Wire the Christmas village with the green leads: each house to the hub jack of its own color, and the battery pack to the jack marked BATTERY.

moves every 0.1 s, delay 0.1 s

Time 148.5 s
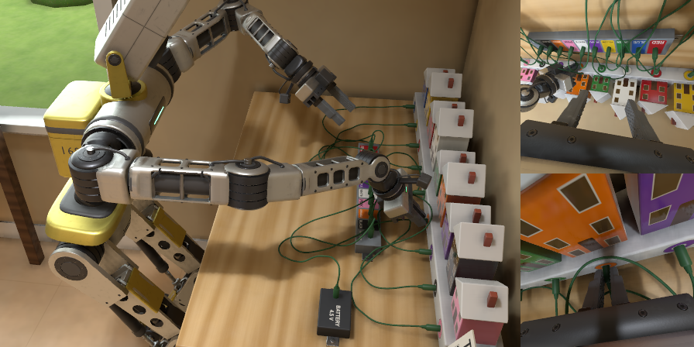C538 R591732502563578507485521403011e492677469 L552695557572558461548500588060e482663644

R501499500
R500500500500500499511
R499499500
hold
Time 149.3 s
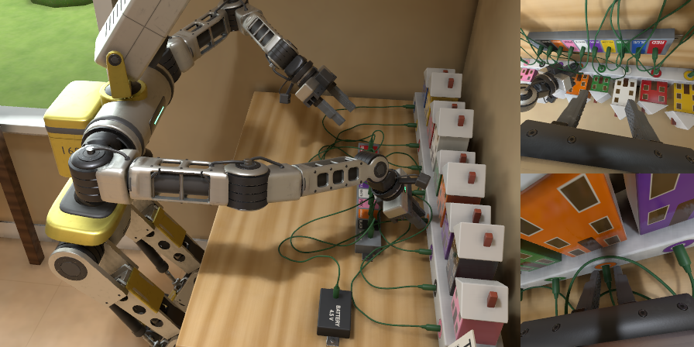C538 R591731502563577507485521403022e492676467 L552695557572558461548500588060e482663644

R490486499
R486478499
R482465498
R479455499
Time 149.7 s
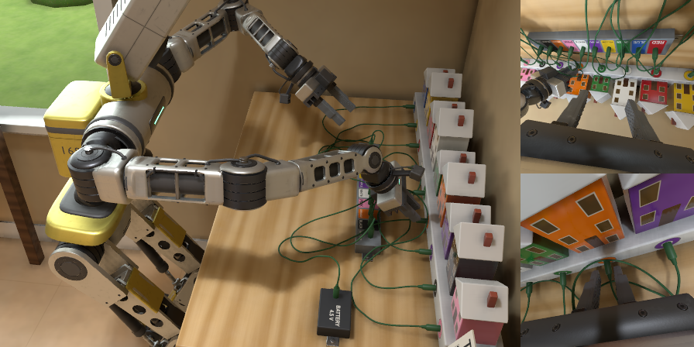C538 R585722501563577507485521403022e490668459 L553695557572558461548500588060e482663644

R474451498e489464478
R469455497e485465476
R459464494e480468470
R450473492500500501538
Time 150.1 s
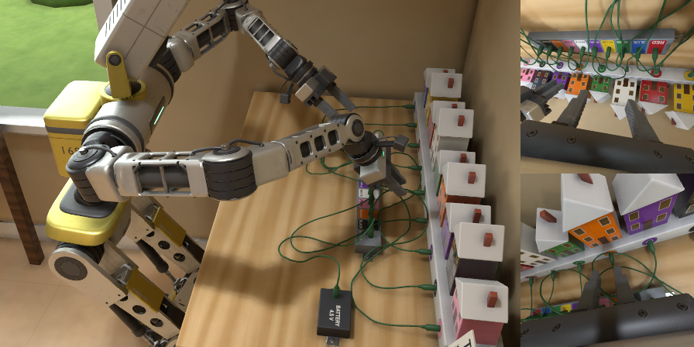C538 R569702500564577507485521403022e483653448 L553695557572558461548500588060e482663644

R443481490
R442486490
R453491492
R468494495
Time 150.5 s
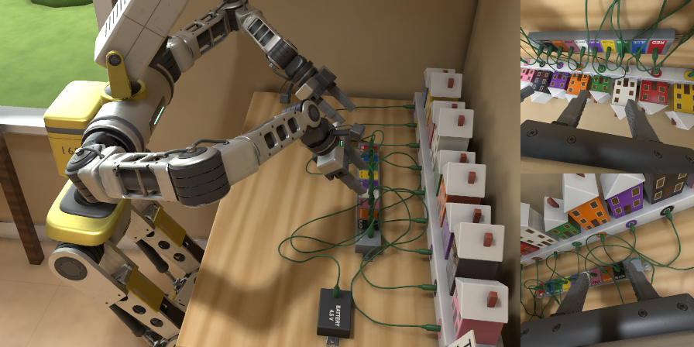C538 R547696497564577507485521403060e472646435 L552695557572558461548500588060e482663644

R484497497
hold
hold
R500501501
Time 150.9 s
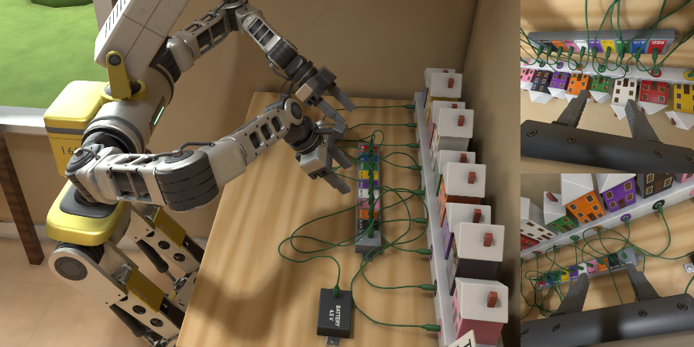C538 R545695496563577507485521403060e470645433 L552695557572558461548500588060e482663644

hold
hold
hold
hold
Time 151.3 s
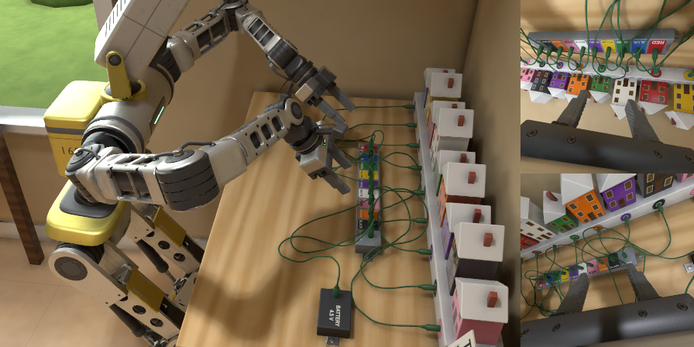C538 R545696496563577507485521403060e470645433 L552695557572558461548500588060e482663644

hold
hold
hold
hold
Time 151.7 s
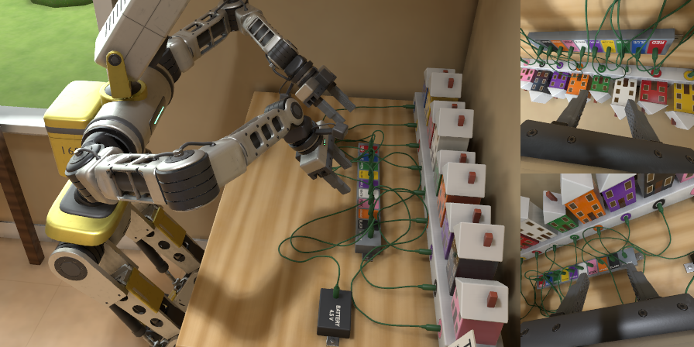C538 R545696496563577507485521403060e470645433 L552695557572558461548500588060e482663644

done
